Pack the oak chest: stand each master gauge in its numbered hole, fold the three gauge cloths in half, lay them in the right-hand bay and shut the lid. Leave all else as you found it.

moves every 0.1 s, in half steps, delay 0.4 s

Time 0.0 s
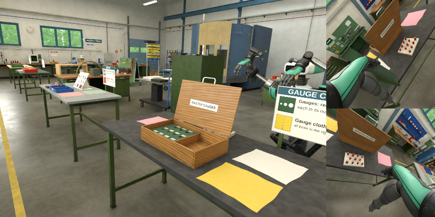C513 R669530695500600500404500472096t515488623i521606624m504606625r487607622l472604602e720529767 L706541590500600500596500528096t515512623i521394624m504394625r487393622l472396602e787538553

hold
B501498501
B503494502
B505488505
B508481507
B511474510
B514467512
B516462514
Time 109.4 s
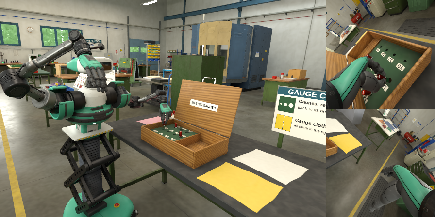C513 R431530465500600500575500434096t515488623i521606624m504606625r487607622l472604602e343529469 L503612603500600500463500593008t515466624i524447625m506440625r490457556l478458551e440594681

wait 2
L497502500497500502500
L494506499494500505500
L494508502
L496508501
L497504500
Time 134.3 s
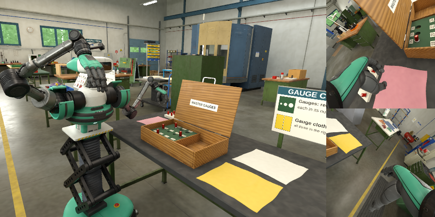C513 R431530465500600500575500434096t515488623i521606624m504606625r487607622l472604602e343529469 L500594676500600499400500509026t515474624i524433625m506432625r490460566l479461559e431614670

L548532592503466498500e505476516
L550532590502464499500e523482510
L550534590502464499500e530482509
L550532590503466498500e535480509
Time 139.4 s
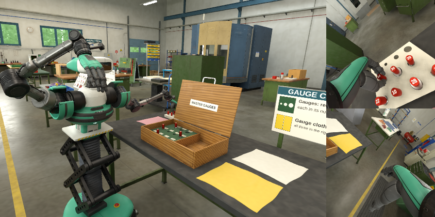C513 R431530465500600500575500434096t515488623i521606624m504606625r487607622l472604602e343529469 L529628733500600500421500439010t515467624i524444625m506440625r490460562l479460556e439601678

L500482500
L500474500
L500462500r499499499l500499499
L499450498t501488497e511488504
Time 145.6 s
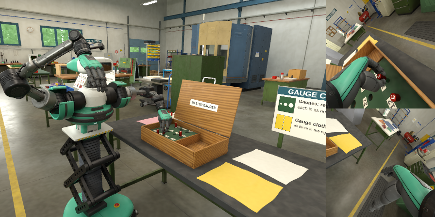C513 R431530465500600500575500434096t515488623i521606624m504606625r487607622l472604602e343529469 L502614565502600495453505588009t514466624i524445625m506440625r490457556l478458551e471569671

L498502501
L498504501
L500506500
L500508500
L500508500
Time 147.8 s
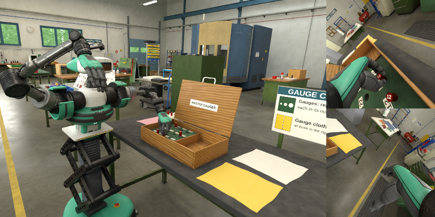C513 R431530465500600500575500434096t515488623i521606624m504606625r487607622l472604602e343529469 L502619565502600495453505588010t515467624i524445625m506440625r490457556l478458551e471570672

Lt500504500m500496500r500501503l501503503
Lr500502507l500502505
Lt501500500
Li499499500r500500504l500500503
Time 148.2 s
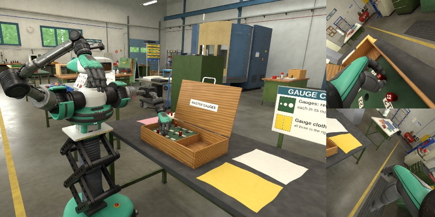C513 R431530465500600500575500434096t515488623i521606624m504606625r487607622l472604602e343529469 L502619565502600495453505588015t514470624i524442625m506437625r490457556l478458551e471570672

Lr500500502
Lr500500502l501500502
hold
Ll500500502
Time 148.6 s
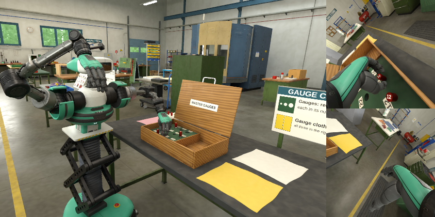C513 R431530465500600500575500434096t515488623i521606624m504606625r487607622l472604602e343529469 L502619565502600495453505588026t515474624i524433625m506433625r490460563l478461556e471570672

L500494500r500500501l500500501
L498486501
L500468503
L499450506e496504501
L501442524500498500500e481520512
L503446559501492502500
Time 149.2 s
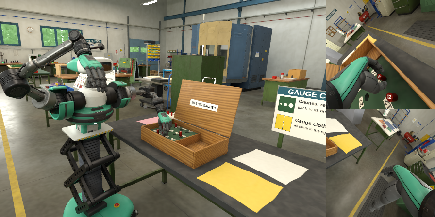C513 R431530465500600500575500434096t515488623i521606624m504606625r487607622l472604602e343529469 L502619565502600495453505588026t515474624i523433625m506433625r490459566l478461559e471570672

L505454588502488503500
L505460600504488502500
L506462602504488502500
L507464601504486502500
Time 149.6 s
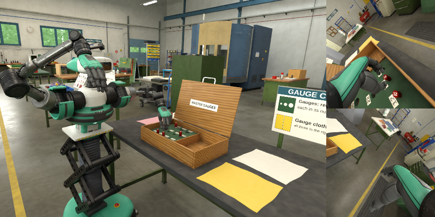C513 R431530465500600500575500434096t515488623i521606624m504606625r487607622l472604602e343529469 L502609568502600495452506588026t515474624i523433625m506433625r490459566l479461559e469571673

L507462601504486502500e441540515
L506462602504486502500e446538512
L503466604504484502500e449534507
L498470605504480502500e448528505
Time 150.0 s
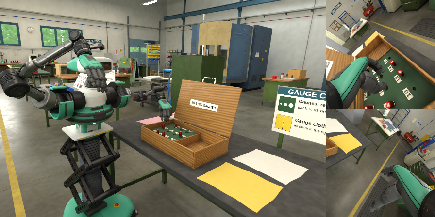C513 R431530465500600500575500434096t515488623i521606624m504606625r487607622l472604602e343529469 L503601588501600496445504583026t515474624i523433625m506433625r490459566l479461559e455580680

L491472606504476502500e447526503
L487476607504474502500e444526503
L481482606501470502500e445524497
L474486604501468502500e439524497
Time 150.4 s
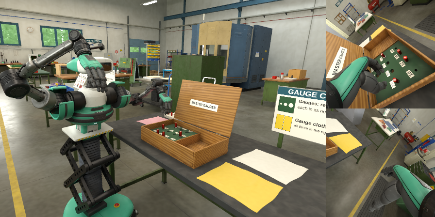C513 R431530465500600500575500434096t515488623i521606624m504606625r487607622l472604602e343529469 L504594606501600498437502578026t515474624i523433625m506433625r490459566l479461559e443588682

L471490603501464502500e439522494
L473492599503464500500e444518493
L479498597503464500500e463524485
L488504595501464502500e504554469
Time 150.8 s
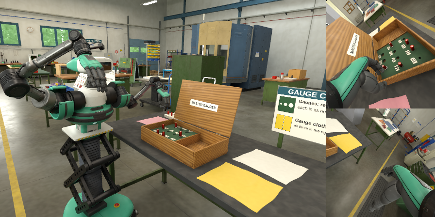C513 R431530465500600500575500434096t515488623i521606624m504606625r487607622l472604602e343529469 L502589627500600499424501566026t515474624i523433625m506433625r490459566l479461559e432594683

L502510594501462502500e540570456
L517516593501462502500e549560459
L528520592501464502500e536534472
L540524590503464500500e519514488
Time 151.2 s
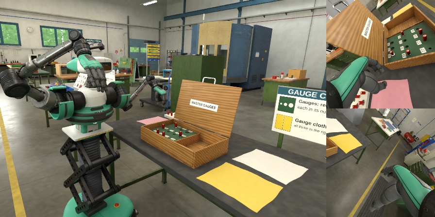C513 R431530465500600500575500434096t515488623i521606624m504606625r487607622l472604602e343529469 L496588650500600500410501543026t515474624i523433625m506433625r490459566l479461559e421600680

L549528589503464500500e496490508
L556534585503464500500e472468526
L561534585503464500500e473460531
L562534586502464499500
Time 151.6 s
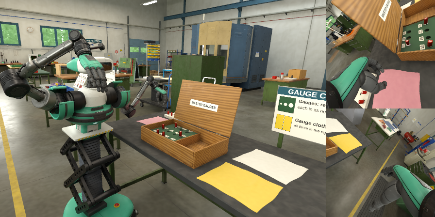C513 R431530465500600500575500434096t515488623i521606624m504606625r487607622l472604602e343529469 L498591666500600499402500521026t515474624i523433625m506433625r490459566l479461559e428611673

L562534586503464498500
L562534586503464498500
L562534583503464498500e533484507
L561534585502464499500e539484505
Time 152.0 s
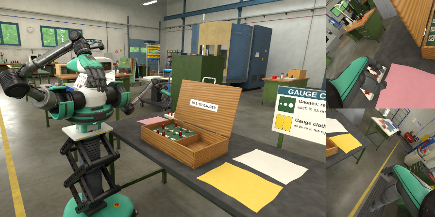C513 R431530465500600500575500434096t515488623i521606624m504606625r487607622l472604602e343529469 L510599685499600499400499494026t515474624i523433625m506433625r490459566l479461559e425607676

L561534585502464499500e545480506
L562534586503464500500e548474506
L559536579504466499500e550476502
L550540568503472498500
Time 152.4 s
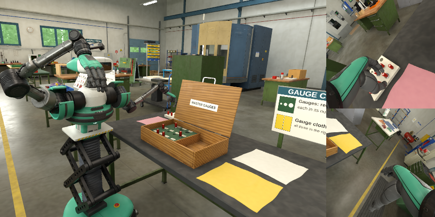C513 R431530465500600500575500434096t515488623i521606624m504606625r487607622l472604602e343529469 L522606702500600499405499470026t515474624i523433625m506433625r490459566l479461559e430603678

L534538547503480498500
L516532523
L505518506
L503508500
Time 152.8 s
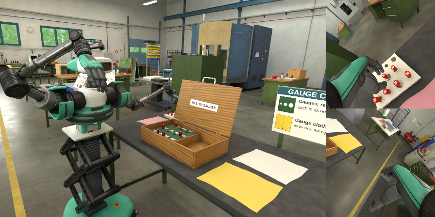C513 R431530465500600500575500434096t515488623i521606624m504606625r487607622l472604602e343529469 L534613718499600499414499449026t515474624i523433625m506433625r490459566l479461559e440598679

hold
hold
hold
hold
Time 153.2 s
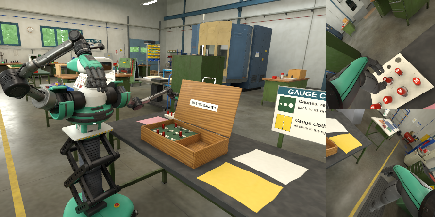C513 R431530465500600500575500434096t515488623i521606624m504606625r487607622l472604602e343529469 L537619723500600500418500443026t515474624i523433625m506433625r490459566l479461559e443597679

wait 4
L497508500
L496518498
L496530498
L499534498
L498530501
L498522501
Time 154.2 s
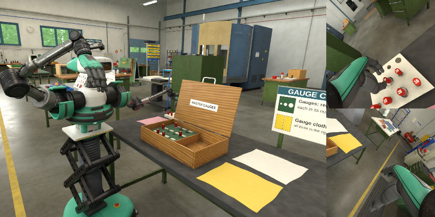C513 R431530465500600500575500434096t515488623i521606624m504606625r487607622l472604602e343529469 L537620723500600500418500443026t515474624i523433625m506433625r490459566l479461559e442597679

hold
hold
hold
hold
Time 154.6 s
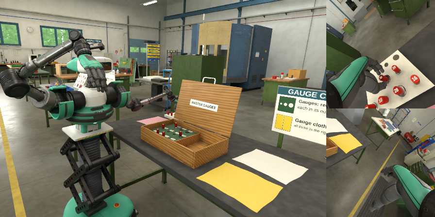C513 R431530465500600500575500434096t515488623i521606624m504606625r487607622l472604602e343529469 L537626722500600500418500443026t515474624i523433625m506433625r490459566l479461559e441599678

L500500500t500497500i500502500m500503500
Lt500495500i500504500m500505500
Lt500495500i500504500m500505500
Lt500495500i500505500m500505500
Lt500498500i500505500m500505500
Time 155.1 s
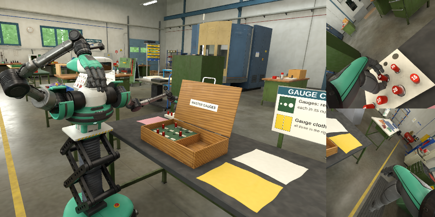C513 R431530465500600500575500434096t515488623i521606624m504606625r487607622l472604602e343529469 L537627722500600500418500443026t515474624i523433625m506433625r490459566l479461559e440600678

Lt500501500i500505500m500505500
Li500505500m500500499
Li500505500m500499499
Li500505500
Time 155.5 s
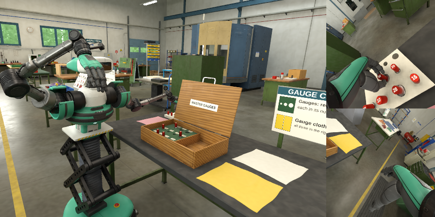C513 R431530465500600500575500434096t515488623i521606624m504606625r487607622l472604602e343529469 L537628722500600500418500443015t515468625i523438625m506439625r490459566l479461559e440600678

Lt500494499i500501499m500503500
Lt501489497i499503498m500505499r500500497l500499498
Ll501500497
Lt501490497i499504498m499505498r500500497l501499497
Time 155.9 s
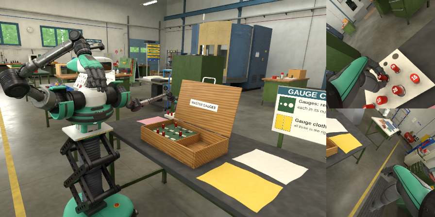C513 R431530465500600500575500434096t515488623i521606624m504606625r487607622l472604602e343529469 L537628722500600500418500443014t515470625i524443626m506440625r490459566l479461559e440600678

Lt501489497i499505498r500500497l501499498
Li499506498m500506497r500500497l501499498
Lr500500497l500500498
Lr500500497l500500498
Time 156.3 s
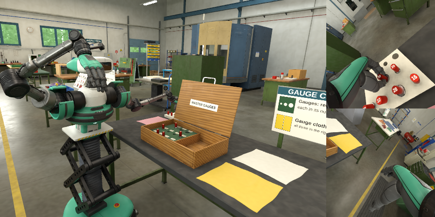C513 R431530465500600500575500434096t515488623i521606624m504606625r487607622l472604602e343529469 L537628722500600500418500443011t515468624i524443625m507441625r490459563l479461557e440600678

L500498500l500500498
L500494500r500499497l500499498
L500490500
L500482500
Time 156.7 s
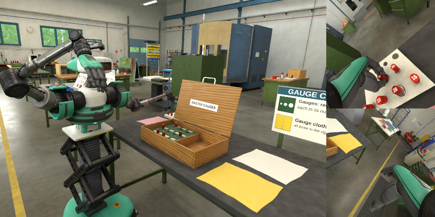C513 R431530465500600500575500434096t515488623i521606624m504606625r487607622l472604602e343529469 L537628722500600500418500443010t516468624i524444625m507441625r490459560l479460554e440600678

L500474500r499499499l500499499
L499462498
L498448497t501488496r500499499e511488504
L494430492500502500500t501486496i498506498m499507497r500499499e511486504
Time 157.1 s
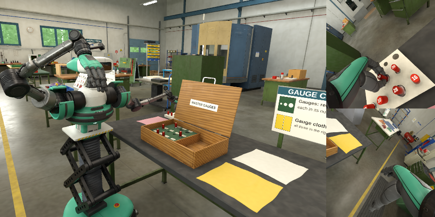C513 R431530465500600500575500434096t515488623i521606624m504606625r487607622l472604602e343529469 L537627723500600500418500443010t516468624i524444625m507441625r490459557l479459552e440600678

L487420480500508500500t501484495i498507498m499508497e505486506
L468428456500518500500i498508497e482498506
L451448434500526500500e463516501
L441462421500530500500m499509496e455526497
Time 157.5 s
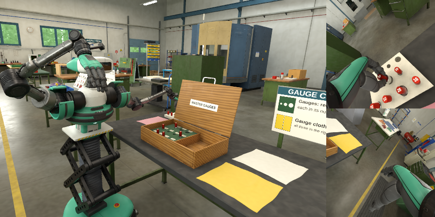C513 R431530465500600500575500434096t515488623i521606624m504606625r487607622l472604602e343529469 L536618722500600500418500443010t516467624i524444625m507441625r490458556l478458551e441598679

L438468417498532501500e455526494
L436472415500532503500e458526492
L439472415498532501500e463522491
L439472415498534501500e467522490
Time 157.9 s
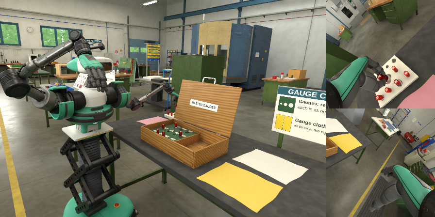C513 R431530465500600500575500434096t515488623i521606624m504606625r487607622l472604602e343529469 L530605712501600500411501455009t516467624i523444625m506442625r490457556l478458551e438598680

L438472414498534501500e473518491
L438470414498534501500e477518490
L438472414498534501500e498528481
L439472415498534501500e525542468
